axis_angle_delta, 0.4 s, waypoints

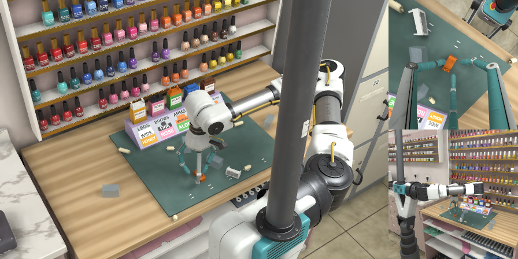R 474 -171 29, 0 0 -100, 4 100 0, 44, tips 0 -28 200, 25 14 199, -24 14 200. Base. Camera -329 477 1192, 58 -45 -68, -59 -81 4

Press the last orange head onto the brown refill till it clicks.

position: 0.1 -0.8 -0.8; rotation: 0.99 -0.12 0.00 2.8; gripper: 4.4; thumb: 0.0 0.0 -0.1; index: -0.1 0.0 0.0; middle: 0.0 0.1 0.0
base: 0.0 0.0 0.0
